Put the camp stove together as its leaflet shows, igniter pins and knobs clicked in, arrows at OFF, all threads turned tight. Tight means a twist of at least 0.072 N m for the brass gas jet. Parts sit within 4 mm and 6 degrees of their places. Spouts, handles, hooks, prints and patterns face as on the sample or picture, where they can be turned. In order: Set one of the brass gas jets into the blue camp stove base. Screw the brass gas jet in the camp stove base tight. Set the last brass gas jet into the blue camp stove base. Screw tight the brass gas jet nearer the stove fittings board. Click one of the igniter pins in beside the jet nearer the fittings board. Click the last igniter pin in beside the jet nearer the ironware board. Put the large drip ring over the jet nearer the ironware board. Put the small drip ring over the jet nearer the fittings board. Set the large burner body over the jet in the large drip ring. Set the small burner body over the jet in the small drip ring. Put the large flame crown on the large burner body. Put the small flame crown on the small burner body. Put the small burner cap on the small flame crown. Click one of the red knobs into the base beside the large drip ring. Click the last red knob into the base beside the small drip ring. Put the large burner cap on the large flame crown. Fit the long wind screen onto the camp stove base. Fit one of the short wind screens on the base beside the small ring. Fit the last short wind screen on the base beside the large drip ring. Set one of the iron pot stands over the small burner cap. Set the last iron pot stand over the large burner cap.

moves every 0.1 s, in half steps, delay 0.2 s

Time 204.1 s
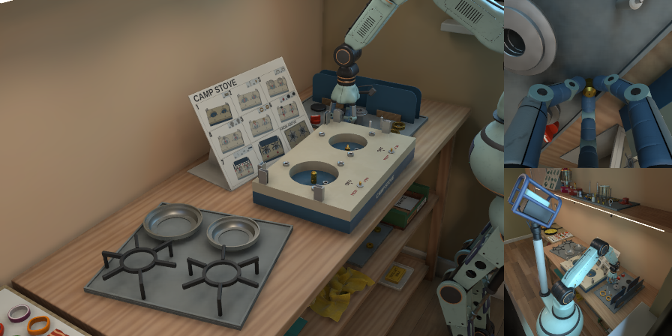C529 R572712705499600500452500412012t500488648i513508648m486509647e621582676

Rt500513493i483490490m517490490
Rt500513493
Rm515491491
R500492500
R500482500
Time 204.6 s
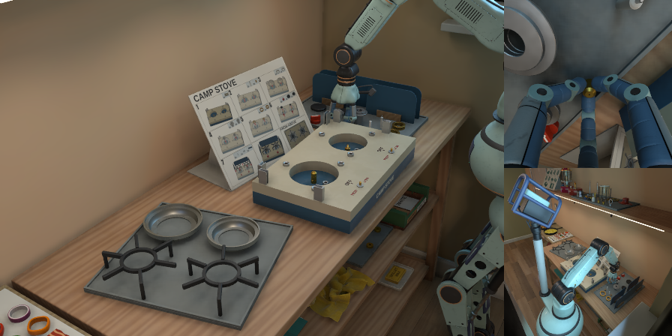C529 R572712705499600500452500412010t500489646i512507646m488508646e621582676

R500468500
R500458497
R500446494500496500500
R498438490500492500500
R498430479500478500500
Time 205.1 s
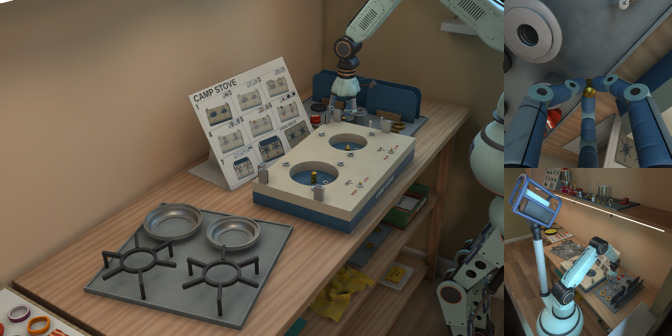C529 R572705704499600500453500412010t500489646i512507646m488508646e623578675

R498428465499460499500
R495434451500444500500
R492444439500434500500
R491454428499432499500
R491466422499430499500
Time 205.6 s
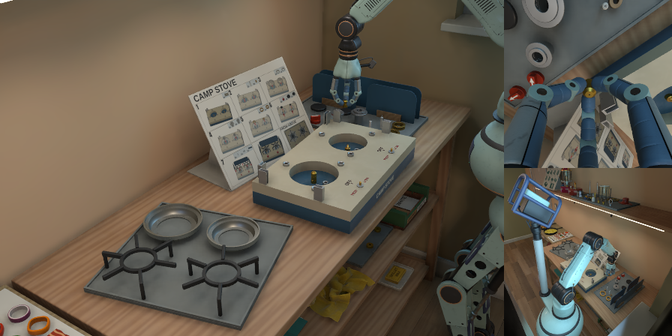C529 R571686695499600500487500401010t500489646i512507646m488508646e630567667

R493482418500430500500
R491498417500430500500
R490514415500430500500
R490524418500430500500
R490528424499430499500
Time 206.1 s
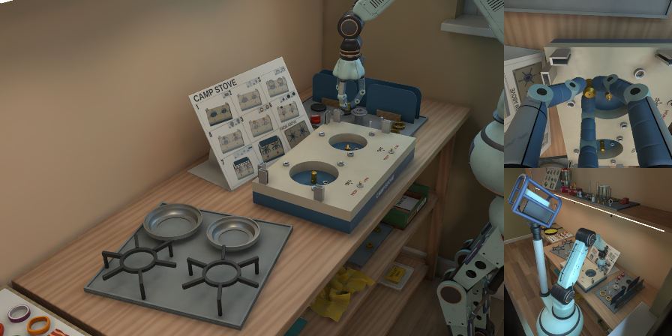C529 R569681673499600500551500414010t500489646i512507646m488508646e633561656

R491530431499430499500
R494530439499436501500
R495526451499446501500
R496520463499462501500
R498516476500480500500
